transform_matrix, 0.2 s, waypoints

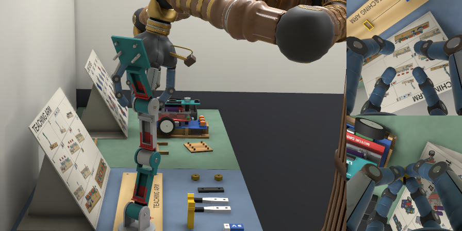R 658 -315 152, 1 0 -100, 94 -34 1, 6, tips 0 -12 179, 17 0 179, 0 13 178, -16 0 179. L 619 352 296, 24 5 -97, -26 97 -2, 51, tips 0 35 179, 35 0 179, 0 -35 178, -35 0 179. Base. Camera 506 1751 652, 2 -96 -27, -100 -2 2
right matrix: 0.342 0.940 0.006 0.658 0.940 -0.342 -0.001 -0.315 0.002 0.006 -1.000 0.152; gripper: 0.006; thumb: 0.000 -0.012 0.179; index: 0.017 0.000 0.179; middle: 0.000 0.013 0.178; ring: -0.016 0.000 0.179
left matrix: -0.937 -0.256 0.237 0.619 -0.252 0.967 0.046 0.352 -0.241 -0.017 -0.970 0.296; gripper: 0.051; thumb: 0.000 0.035 0.179; index: 0.035 0.000 0.179; middle: 0.000 -0.035 0.178; ring: -0.035 0.000 0.179
base: 0.000 0.000 0.000

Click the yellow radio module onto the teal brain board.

right matrix: 0.552 0.834 -0.003 0.636 0.834 -0.552 -0.001 -0.324 -0.002 -0.002 -1.000 0.177; gripper: 0.000; thumb: 0.000 0.009 0.165; index: -0.013 0.000 0.159; middle: 0.000 -0.015 0.159; ring: 0.013 0.000 0.159
left matrix: -0.937 -0.256 0.237 0.620 -0.252 0.967 0.046 0.352 -0.241 -0.016 -0.970 0.297; middle: 0.000 -0.036 0.179
